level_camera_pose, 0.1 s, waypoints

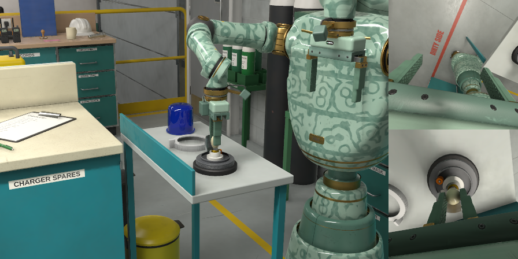R 60 467 1389, 0 100 0, 26 0 -97, 25. L 301 253 1078, 0 100 0, -61 0 79, 110. Base. Camera 1435, 0 30 95, 100 0 0
R515617597500600500526500403025 L575563520500600500439500579110 B500500500

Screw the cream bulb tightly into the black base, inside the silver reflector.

R515617597500600499445500417023 L575563519500600500439500580110
